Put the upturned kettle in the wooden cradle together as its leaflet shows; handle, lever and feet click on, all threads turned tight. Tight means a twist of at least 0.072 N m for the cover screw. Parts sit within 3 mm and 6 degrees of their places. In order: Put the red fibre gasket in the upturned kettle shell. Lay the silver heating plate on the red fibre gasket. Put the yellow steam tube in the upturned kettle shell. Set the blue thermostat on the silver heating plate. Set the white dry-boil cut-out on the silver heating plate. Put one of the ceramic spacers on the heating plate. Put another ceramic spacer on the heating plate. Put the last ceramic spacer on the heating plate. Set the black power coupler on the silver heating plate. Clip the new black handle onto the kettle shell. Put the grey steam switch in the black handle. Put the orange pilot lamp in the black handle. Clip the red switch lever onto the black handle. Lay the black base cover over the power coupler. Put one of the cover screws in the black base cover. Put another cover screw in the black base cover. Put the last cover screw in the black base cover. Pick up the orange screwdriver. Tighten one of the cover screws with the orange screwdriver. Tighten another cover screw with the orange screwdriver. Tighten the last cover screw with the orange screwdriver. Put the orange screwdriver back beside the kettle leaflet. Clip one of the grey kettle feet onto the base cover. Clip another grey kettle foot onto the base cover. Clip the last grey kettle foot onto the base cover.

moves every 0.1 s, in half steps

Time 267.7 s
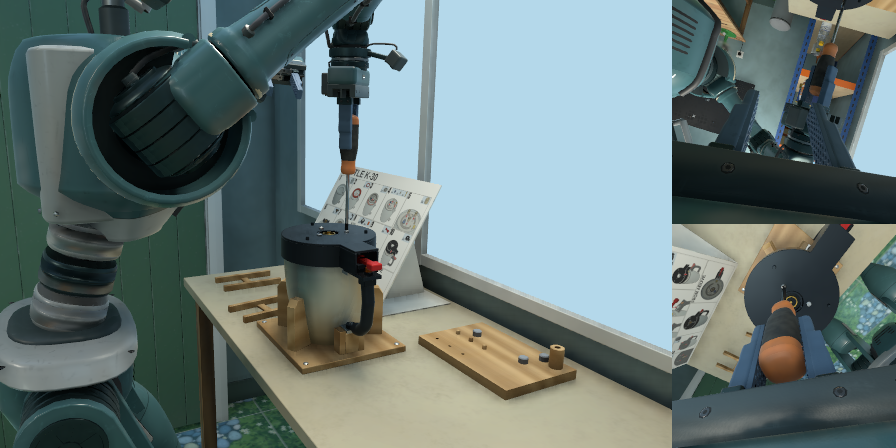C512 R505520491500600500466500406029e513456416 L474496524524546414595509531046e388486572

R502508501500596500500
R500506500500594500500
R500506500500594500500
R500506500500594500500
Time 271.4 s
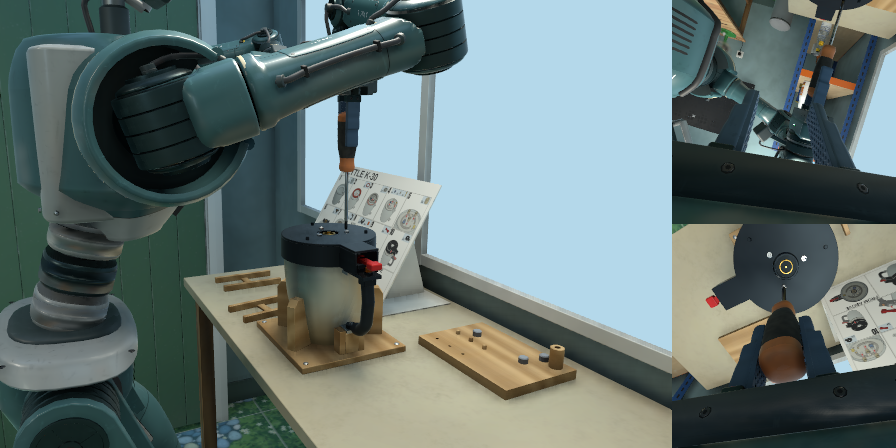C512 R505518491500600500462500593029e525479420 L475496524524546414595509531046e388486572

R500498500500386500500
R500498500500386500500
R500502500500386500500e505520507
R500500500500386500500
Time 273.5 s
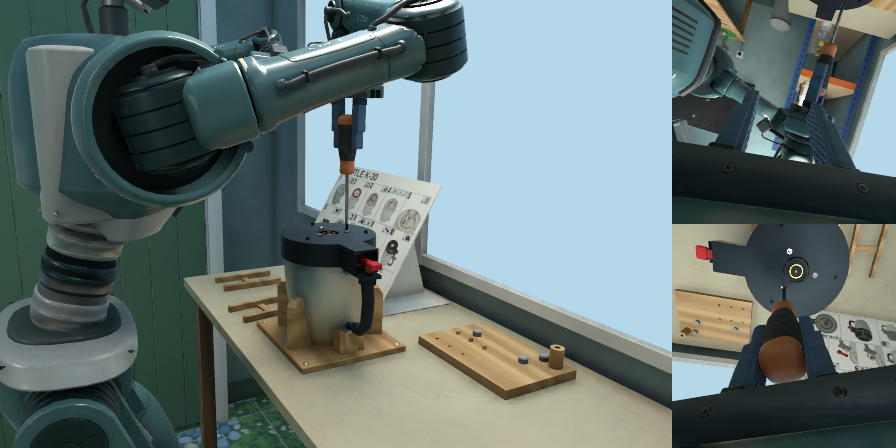C512 R505520491500600500429500570029e526481420 L474496524524546414595509531046e388486572

R500506500500594500500
R500506500500594500500
R502506501500596500500
R502506501500596500500
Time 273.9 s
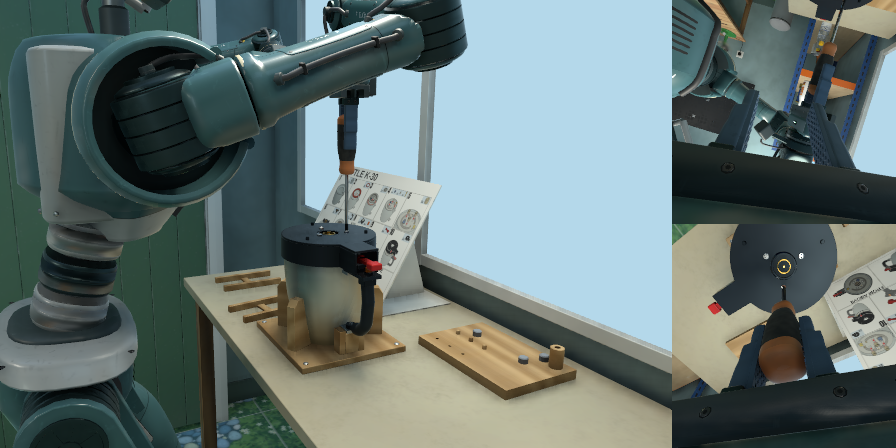C512 R504520491501600500490500600029e525478419 L474496524524546414595509531046e388486572

R501506498500594500500
R501506498500594500500
R501506498500594500500
R500506500500594500500
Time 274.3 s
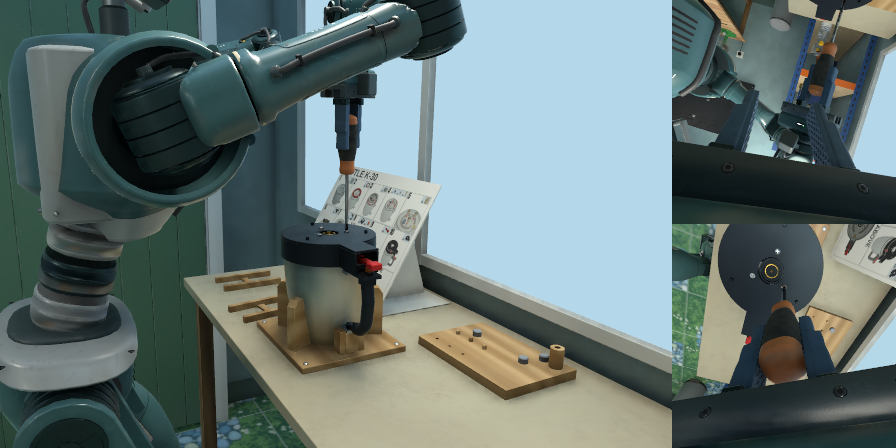C512 R505520491500600500556500583029e524474418 L474496524524546414595509531046e388486572

R500506500500594500500
R500506500500594500500
R500506500499594502500
R502506501499594502500
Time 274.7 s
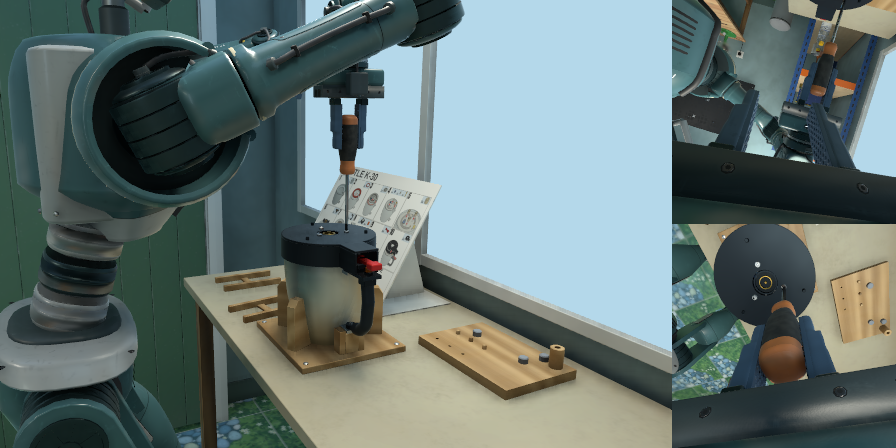C512 R505520491500600500596500528029e522471418 L474496524524546414595509531046e388486572

R500506500498594499500
R500506500498594499500
R500506500500596500500
R501506498500596500500
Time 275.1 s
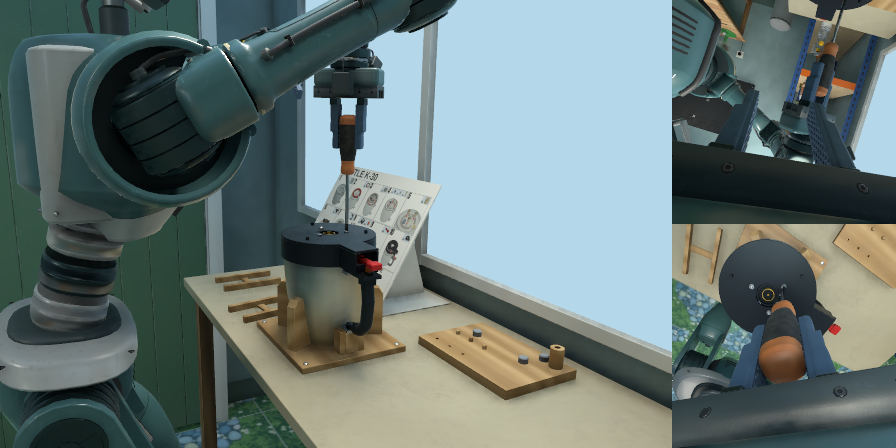C512 R505520491500600499592500460029e520467417 L474496524524546414595509531046e388486572

R501506498500594500500
R500506500499594502500
R500506500497594500500
R500508500498594499500
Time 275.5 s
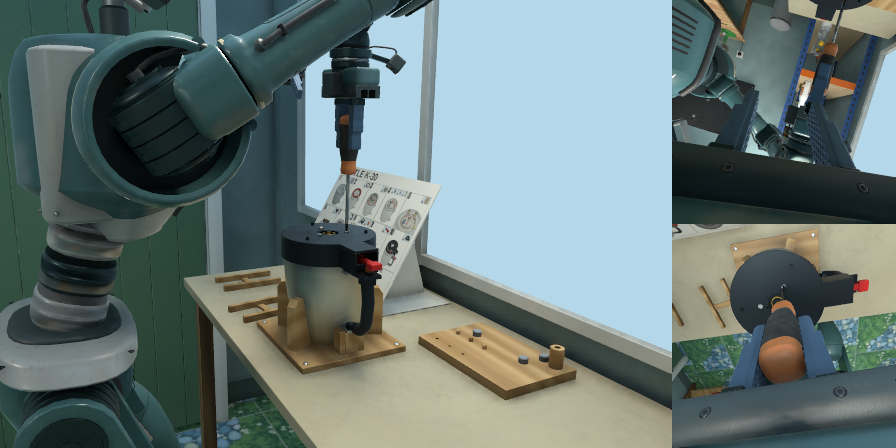C512 R505520491500600499545500411029e517462416 L475496524524546414595509531046e388486572

R500506500500594500500
R500506500500594500500
R500506500499594502500
R500506500499594502500
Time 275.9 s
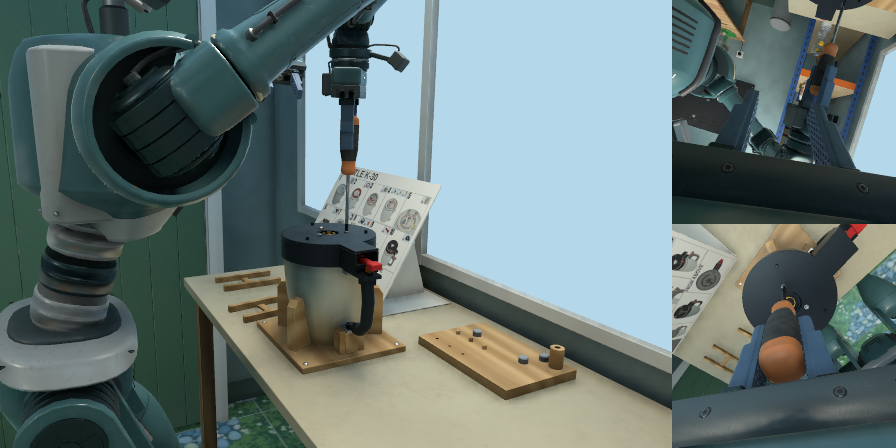C512 R505520490499600500478500402029e514457416 L475496524524546414595509531046e388486572

R500506500500594500500
R500506500500594500500
R500506500499594502500
R500508500499594502500
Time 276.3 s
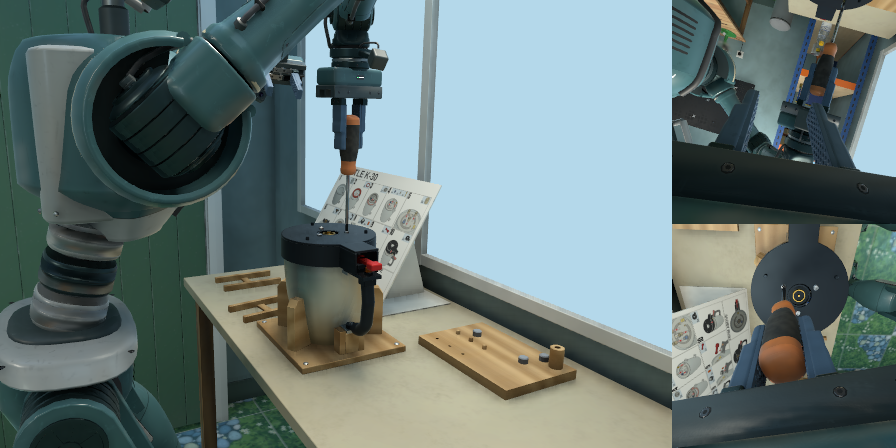C512 R505520490499600500421500439029e509452416 L474496524524546414595509531046e388486572

R500508500498596499500
R499508502498584499500
R500508500500548500500
R500506500500516500500
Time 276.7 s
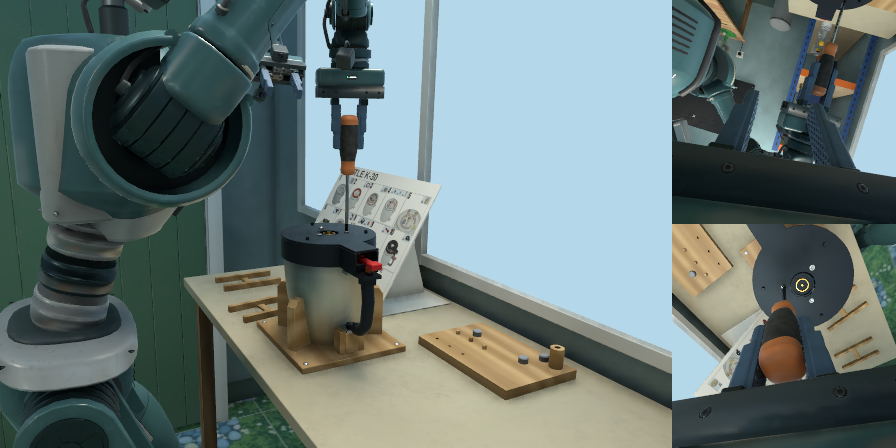C512 R505520490500600500401500489029e501445417 L474496524524546414595508531046e388486572

hold
hold
R501500498e492494501
R501492498499492502500
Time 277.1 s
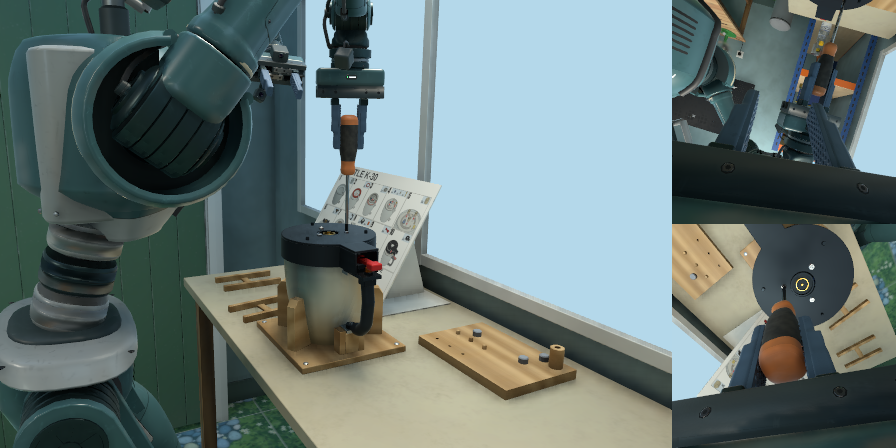C512 R505520490500600500400500490029e500445418 L475496524524546414595509531046e388486572

R501492498499452502500
R500494500500408500500
R500498500502388501500
R500500500502384501500
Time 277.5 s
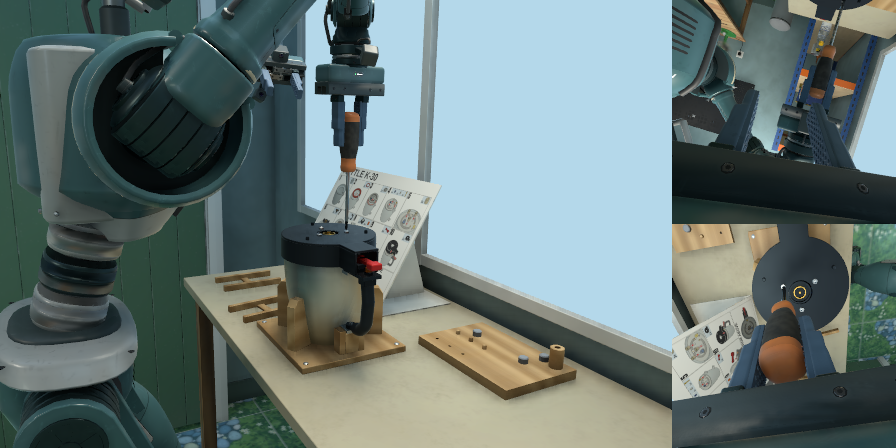C512 R505519490499600499421499438029e505449416 L475496524524546414595509531046e388486572

R500500500501384498500
R500500500501384498500
R500500500500382500500
R500500500502382501500e526528501
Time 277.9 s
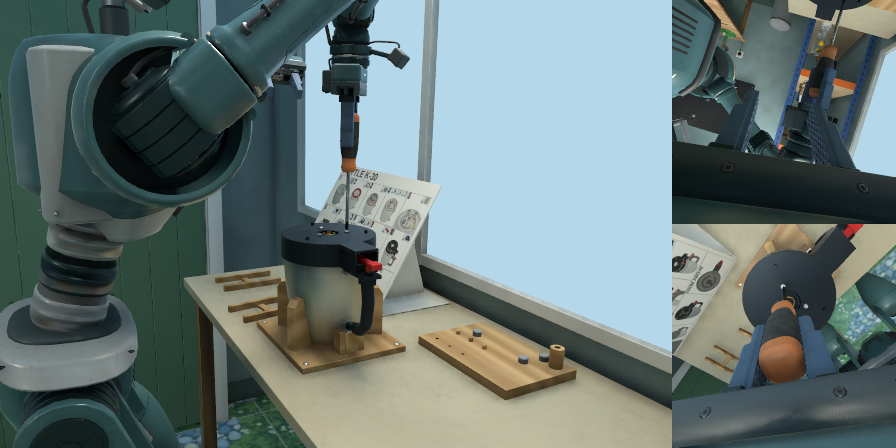C512 R505519490500600499496499400029e513456416 L475496524524546414595509531046e388486572

R500500500502384501500
R498500499500384500500
R500502500500384500500
R500500500500382500500
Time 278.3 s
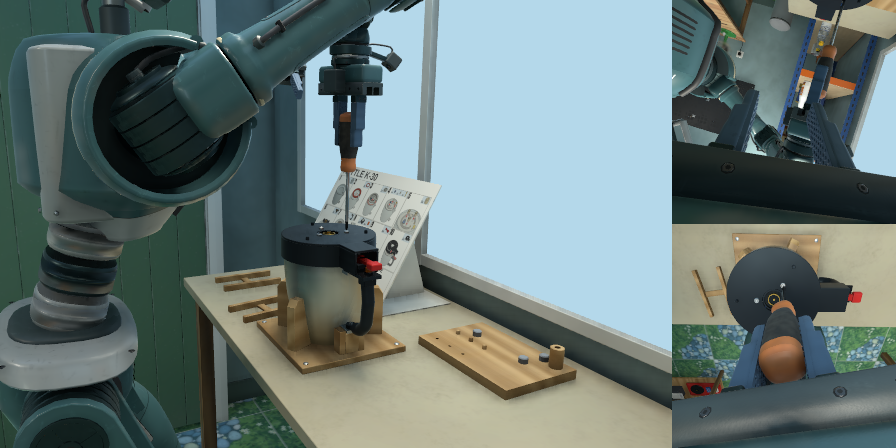C512 R505519490500600499574500433029e518462416 L475496524524546414595509531046e388486572

R500500500502382501500e516526503
R499500502502384501500
R499500502502384501500
R500500500500384500500
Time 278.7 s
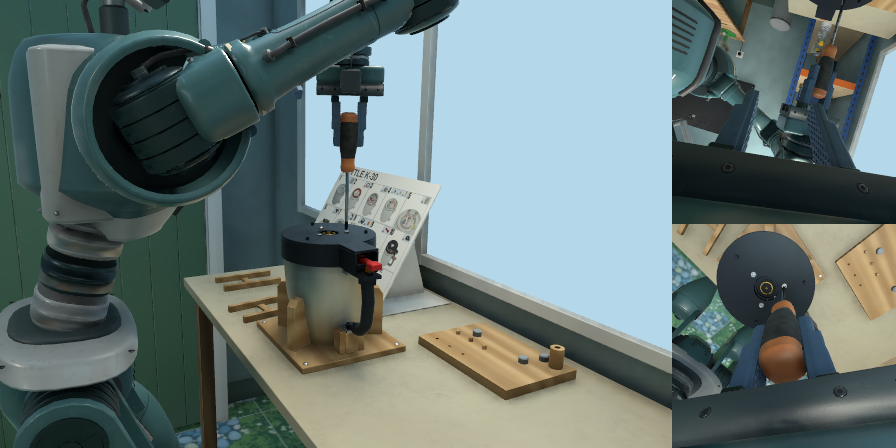C512 R505519491499600499599501513029e521469417 L475496524524546414595509531046e388486572

R500500500500382500500
R500500500502382501500e509522505
R500500500502384501500
R500500500500384500500
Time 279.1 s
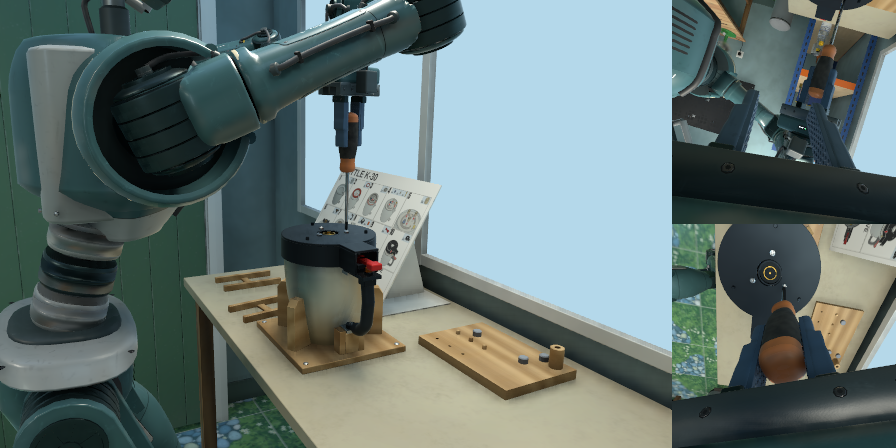C512 R505519491499600500554501584029e524474418 L475496524524546414595509531046e388486572

R500500500500382500500
R500500500502390501500
R500500500502432501500
R500500500500476500500
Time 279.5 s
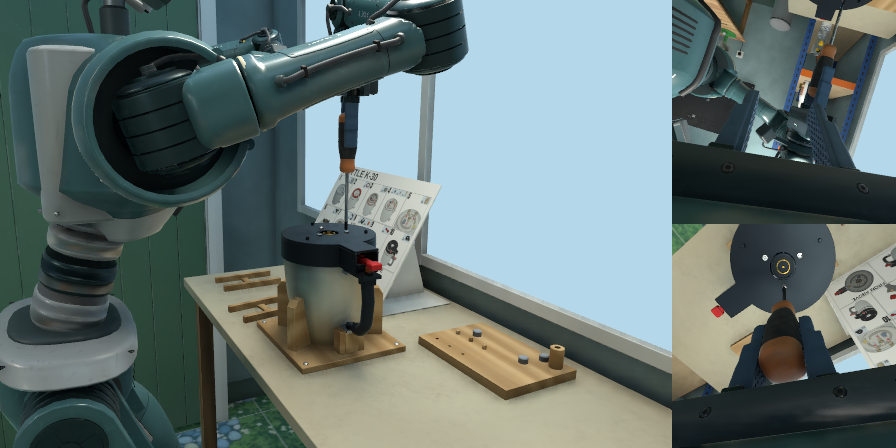C512 R505519491499600500484500599029e525479420 L475496524524546414595509531046e388486572

hold
hold
R500500500500500500500
R502502501
R503504503
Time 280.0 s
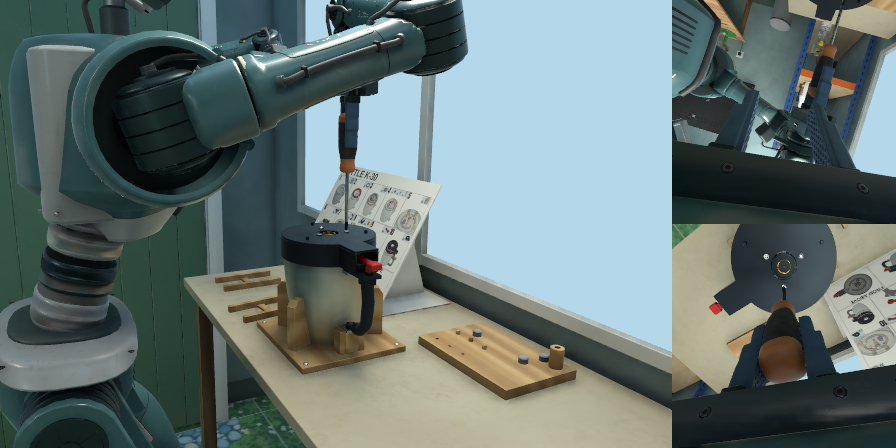C512 R505519491499600500482500598029e525479420 L475496524524546414595509531046e388486572

R502508501
R500510500
R500512500
R502512501501506498500
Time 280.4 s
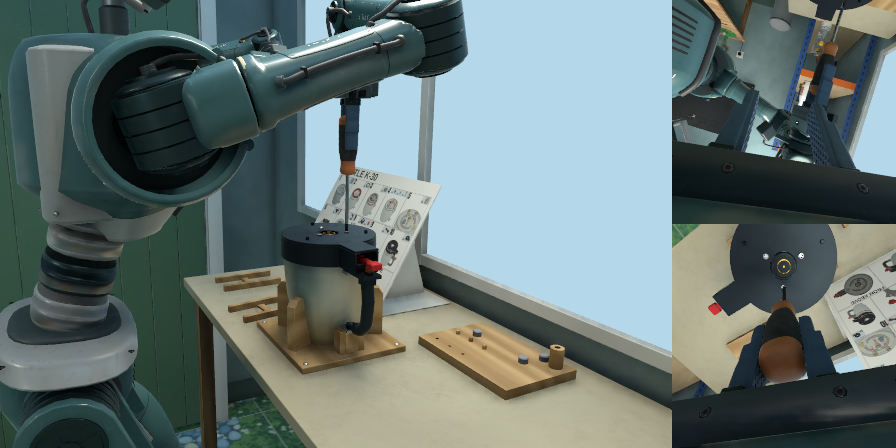C512 R505520491499600500482500598029e525480420 L474496524524546414595508531046e388486572

R502510501500538500500
R502508501500574500500
R502506501500592500500
R502506501500594497500
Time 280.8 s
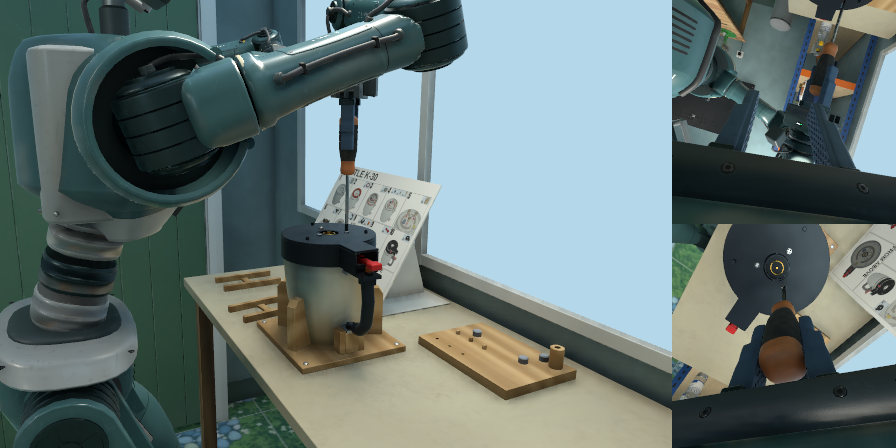C512 R505520491499600499526501596029e525478419 L474496524524546414595509531046e388486572

R502506501500594497500
R502506501501596498500
R503506500501596498500
R503506500500596500500
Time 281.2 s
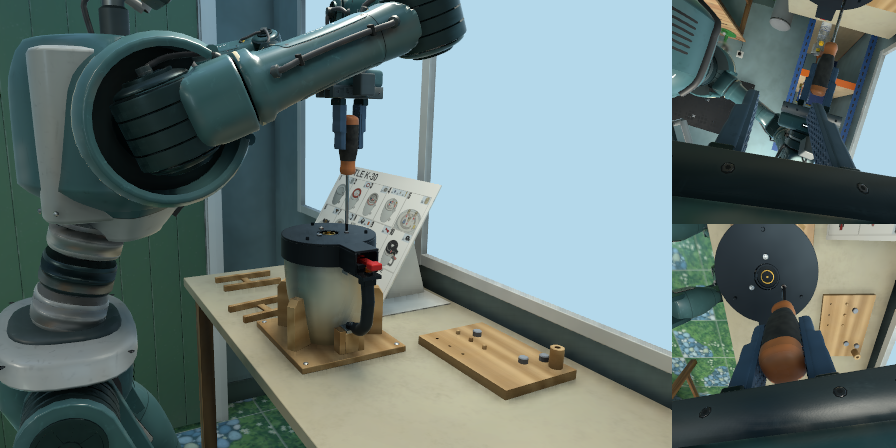C512 R505520491499600499582501557029e524474419 L474496524524546414595509531046e388486572

R502506501498596499500
R502506501500596497500
R502506501500592497500
R502500501500476500500
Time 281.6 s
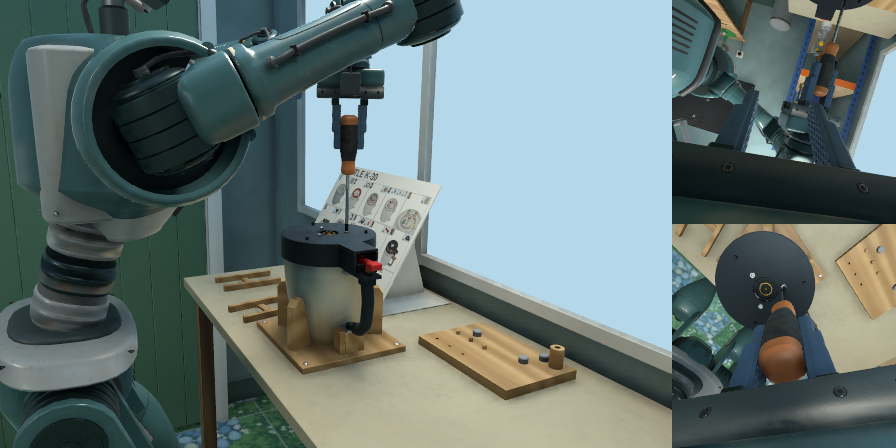C512 R505520491500600499600500493029e522471418 L474496524524546414595508531046e388486572

hold
hold
hold
hold
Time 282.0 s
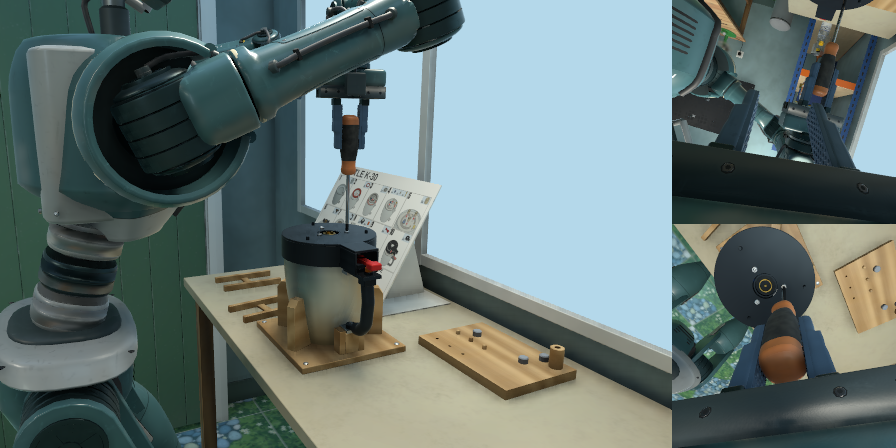C512 R505520491499600499598501519029e523473418 L475496524524546414595509531046e388486572

R500494500
R500486500
R498480499
R498482499
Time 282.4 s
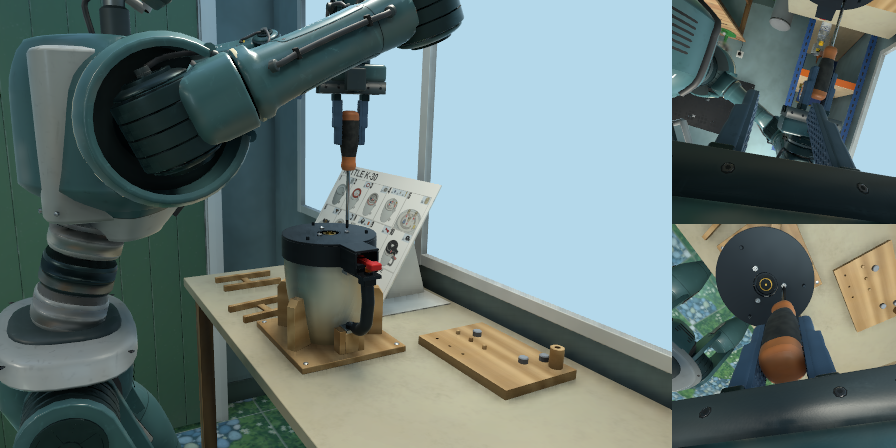C512 R505517491499600499598501519029e522472418 L475496524524546414595509531046e388486572

R500490500
hold
hold
R499492502499508502500
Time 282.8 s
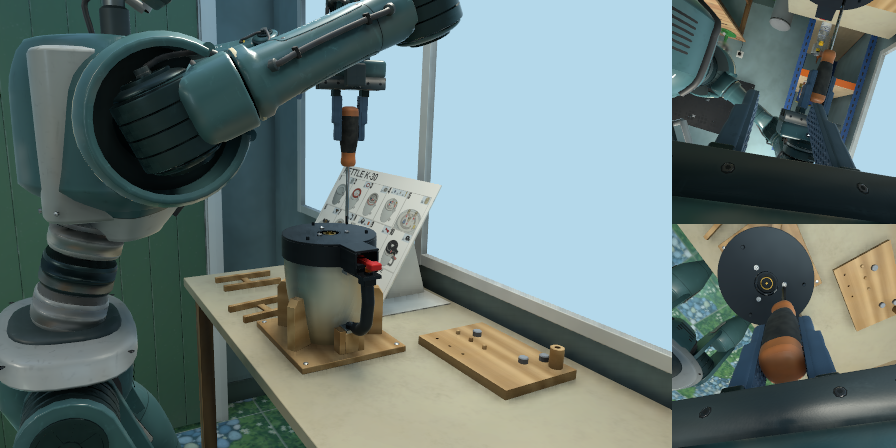C512 R505516491499600499598501519029e522471419 L475496524524546414595509531046e388486572

R495484503498518506500
R478478513497538513500
R463474526497558519500
R448472537499572523500
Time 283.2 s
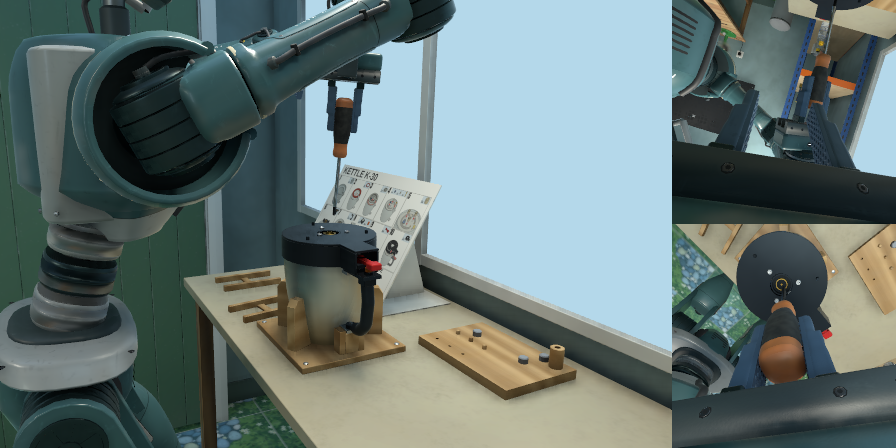C512 R501512494490599498599510492029e520469422 L475496524524546414595509531046e388486572

R441472545502578525500e482480516
R440472546506578524500
R440472549509578523500
R442472550513578522500
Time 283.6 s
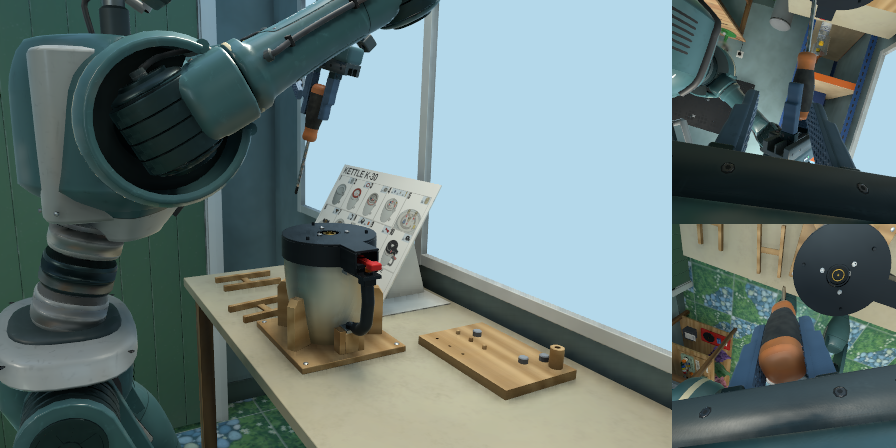C512 R488506504475596513576527440029e516465424 L475496524524546414595509531046e388486572

R446474549516578521500
R457480542517572517500
R471492531515560513500
R486508517511540509500
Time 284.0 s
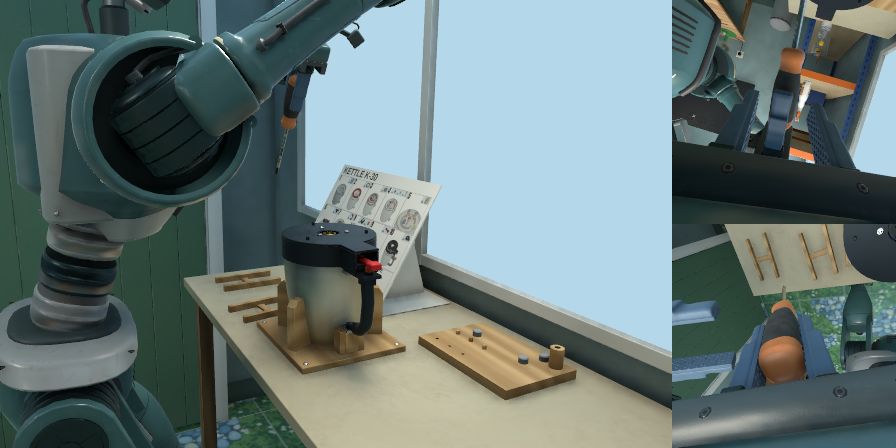C512 R478502513477590537533543416029e513459421 L475496524524546414595509531046e388486572

R495518506505520504500
R500514500502506501500
hold
R501500498500500500500
